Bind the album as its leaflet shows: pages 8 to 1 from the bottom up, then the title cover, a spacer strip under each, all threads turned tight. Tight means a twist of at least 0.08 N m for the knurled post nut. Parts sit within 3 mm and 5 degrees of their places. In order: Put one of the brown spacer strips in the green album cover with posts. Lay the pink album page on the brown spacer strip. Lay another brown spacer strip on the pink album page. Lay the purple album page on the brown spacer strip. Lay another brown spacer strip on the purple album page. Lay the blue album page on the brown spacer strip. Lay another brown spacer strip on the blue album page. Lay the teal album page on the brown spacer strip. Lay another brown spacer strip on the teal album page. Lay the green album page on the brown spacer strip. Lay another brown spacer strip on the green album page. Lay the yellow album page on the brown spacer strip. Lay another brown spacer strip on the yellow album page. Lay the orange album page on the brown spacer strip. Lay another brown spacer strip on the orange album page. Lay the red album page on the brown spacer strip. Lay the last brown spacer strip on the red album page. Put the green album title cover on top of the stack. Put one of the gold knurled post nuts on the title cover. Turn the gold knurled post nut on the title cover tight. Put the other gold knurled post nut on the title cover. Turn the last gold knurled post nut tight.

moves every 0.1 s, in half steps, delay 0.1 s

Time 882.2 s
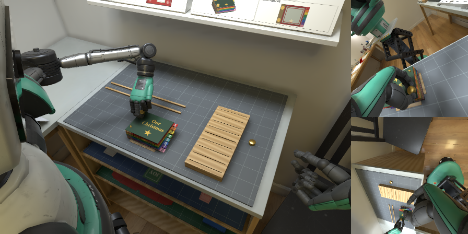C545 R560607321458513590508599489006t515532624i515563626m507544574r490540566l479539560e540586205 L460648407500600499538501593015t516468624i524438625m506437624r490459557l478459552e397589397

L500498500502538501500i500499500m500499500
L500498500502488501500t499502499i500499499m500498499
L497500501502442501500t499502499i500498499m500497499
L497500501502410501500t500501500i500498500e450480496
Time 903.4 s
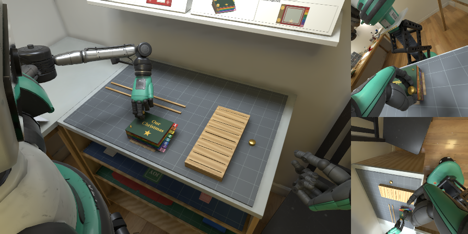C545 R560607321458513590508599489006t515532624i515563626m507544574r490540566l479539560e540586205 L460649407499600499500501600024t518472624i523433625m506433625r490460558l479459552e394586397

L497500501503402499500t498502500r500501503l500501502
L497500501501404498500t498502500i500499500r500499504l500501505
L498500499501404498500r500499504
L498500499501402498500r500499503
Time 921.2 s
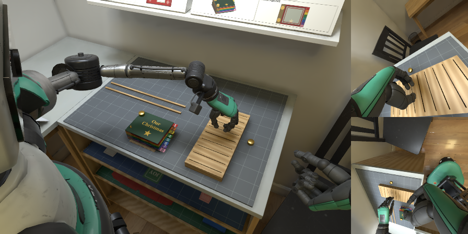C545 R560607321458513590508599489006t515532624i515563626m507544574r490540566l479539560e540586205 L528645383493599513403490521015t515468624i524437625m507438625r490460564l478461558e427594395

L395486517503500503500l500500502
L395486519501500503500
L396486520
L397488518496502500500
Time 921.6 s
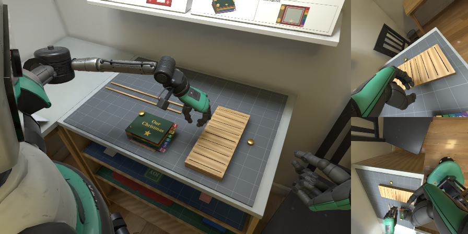C545 R560607321458513590508599489006t515532624i515563626m507544574r490540566l479539560e540586205 L506642386492599515403489521015t515468624i523438625m507438625r490460566l478461559e407589398

L395490517494502500500
L395490517494502500500
L394490516492502499500
L394490516491502496500
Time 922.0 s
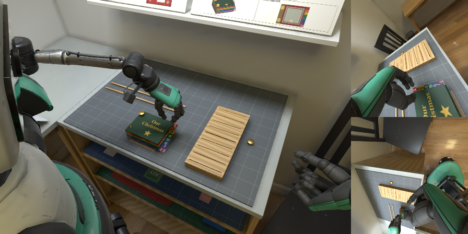C545 R560607321458513590508599489006t515532624i515563626m507544574r490540566l479539560e540586205 L484639389493599512403490523015t515468624i523438625m507438625r490460566l478461560e384579395

L394492516490500494500
L394500514489500495500e420432438
L399508514489502495500e435446438
L422522511491502496500e458468456
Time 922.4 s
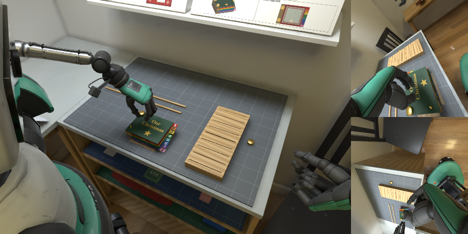C545 R560607320458513590508599489006t515532624i515563626m507544574r490540566l479539560e540586205 L459639392498600504403497524015t515468624i523438625m507438625r490460566l478461560e361560381

L445532507493500497500
L472528506
L490518504
L500506500
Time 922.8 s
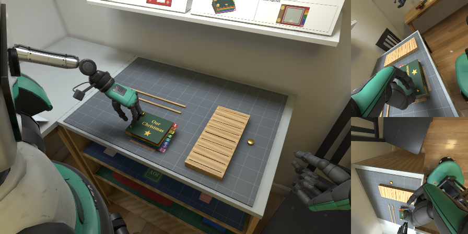C545 R560607321458513590508599489006t515532624i515563626m507544574r490540566l479539560e540586205 L451644393499600500403499524015t515468624i523438625m507438625r490460566l478461560e358558377

hold
hold
hold
L522482498498496499500t500507500i500493500m500493500
L550466499498490499500t500508500i500492500m500492500
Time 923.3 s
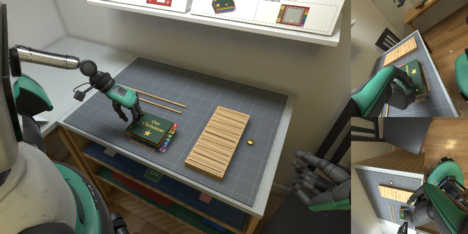C545 R560607321458513590508599489006t515532624i515563626m507544574r490540566l479539560e540586205 L452644393499600500403499524015t515468624i523438625m507438625r490460566l478461560e359559378

L580472496496484498500
L600488494494480498500
L609500493494478498500
L611506494496476498500
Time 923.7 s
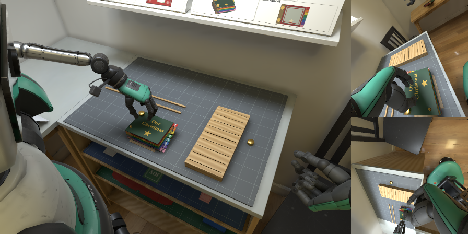C545 R560607320458513590508599489006t515532624i515563626m507544574r490540566l479539560e540586205 L466640392500600498401500514030t515476624i523430625m507430625r490460566l478461560e366564385

L609508493496476498500
L608508491496474498500
L609508487498474499500
L610510485499474502500
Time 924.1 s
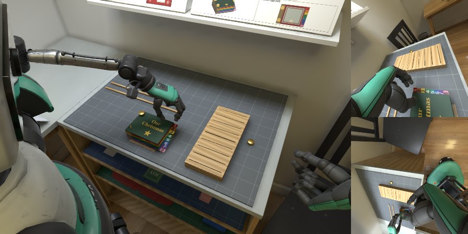C545 R560607321458513590508599489006t515532624i515563626m507544574r490540566l479539560e540586205 L493642390501600494400501494031t515476624i523430625m507430625r490460566l478461560e388582396

L610514485501474503500
L609516483501474503500e612546506
L608518480503474503500
L607518477506474502500
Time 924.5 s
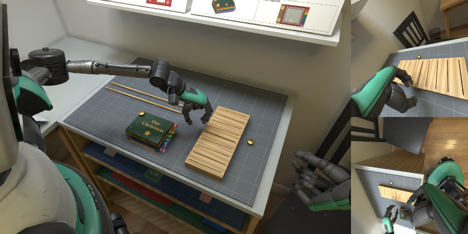C545 R560607321458513590508599489006t515532624i515563626m507544574r490540566l479539560e540586205 L513644388500600493403499478031t515476624i523430625m507430625r490460566l478461560e405591398

L606522475506476502500
L603524476506476500500
L603524476506476500500
L601524475508478501500
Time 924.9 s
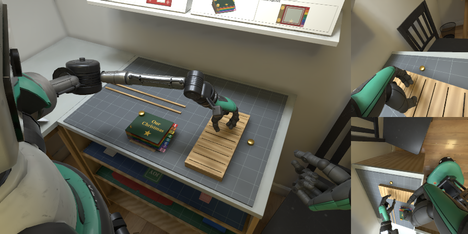C545 R560607321458513590508599489006t515532624i515563626m507544574r490540566l479539560e540586205 L536648383499600496408498460031t515476624i523430625m507430625r490460566l478461560e430598393

L587522478508482501500
L568518483506484500500e574498457
L541510489504490500500
L519504495
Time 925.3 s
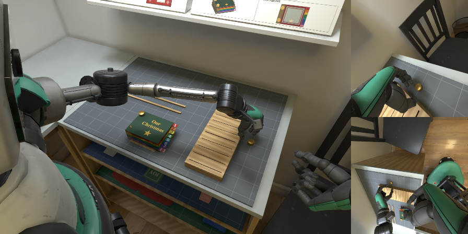C545 R560607321458513590508599489006t515532624i515563626m507544574r490540566l479539560e540586205 L554653379499600499415499447031t515476624i523430625m507430625r490460566l478461560e450600382

L504502500
hold
hold
hold
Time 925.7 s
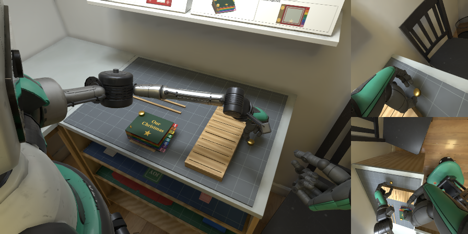C545 R560607321458513590508599489006t515532624i515563626m507544574r490540566l479539560e540586205 L557654378499600500416499446031t515476624i523430625m507430625r490460566l478461560e453600381

L500510500500498500500
L500520500
L500526500
L499528502
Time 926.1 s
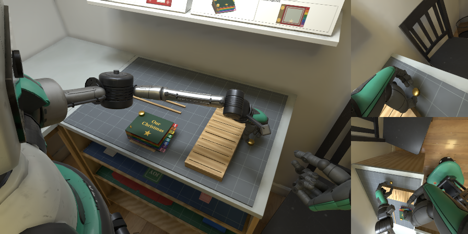C545 R560607321458513590508599489006t515532624i515563626m507544574r490540566l479539560e540586205 L557657378499600500416499445031t515476624i523430625m507430625r490460566l478461560e453601380

L500524500
L500518500t500498500i500502500m500502500
L500510500t500496500i500504500m500504500
L498506499i500504500
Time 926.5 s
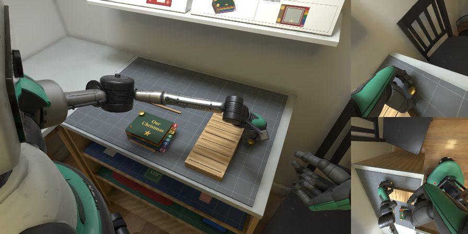C545 R560607321458513590508599489006t515532624i515563626m507544574r490540566l479539560e540586205 L557661378499600500416499445030t515476624i523430625m507430625r490460566l478461560e453602379

Lt500497500i500505500m500504500
Lt500497501i500505500m500504501
Li500506500
L498506499t500499500i500504499m499500500
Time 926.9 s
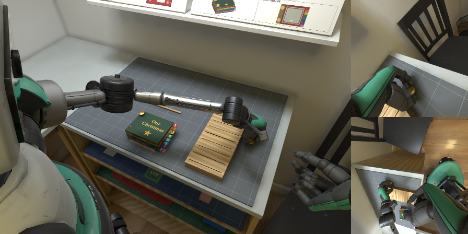C545 R560607321458513590508599489006t515532624i515563626m507544574r490540566l479539560e540586205 L557661378500600501416500445023t515472624i524432626m507435625r490460566l478461560e453603379

Lt500496499i500505499m500502499r500500499l501500499
Lt501496499r500500497l501500498
L500500500m500503499l501500497
L500494500t501496499r500500497
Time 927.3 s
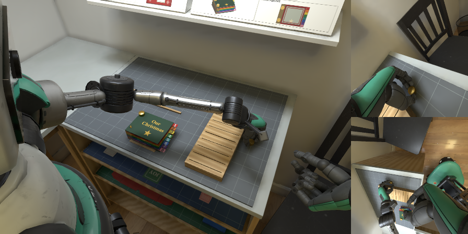C545 R560607320458513590508599489006t515532624i515563626m507544574r490540566l479539560e540586205 L557661378499600500416500445019t515470624i524436625m506437625r490460565l479461559e453603379

L500482500t500495499i499503499r500500497l500500498
L500470500l500500498
L498462499r500499498
L497460501
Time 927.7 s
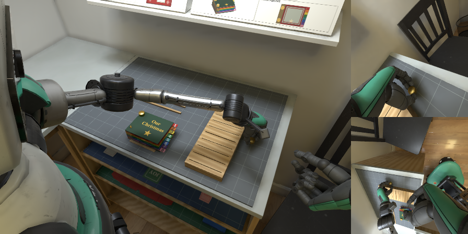C545 R560607321458513590507599489006t515532624i515563626m507544574r490540566l479539560e540586205 L557658378499600500416499445017t515469624i524437625m506438625r490460561l479460556e453602379

L500466500
L500476500
hold
L500496500
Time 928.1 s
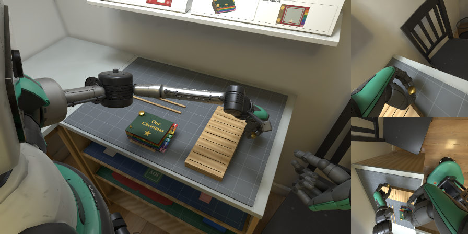C545 R560607321458513590508599489006t515532624i515563626m507544574r490540566l479539560e540586205 L557651378499600501416499445017t515469624i523437625m506438625r491459560l479460555e453599381

hold
hold
L483480504501504498500
L460462507503512499500e459484537
L428462516505522498500e426482553
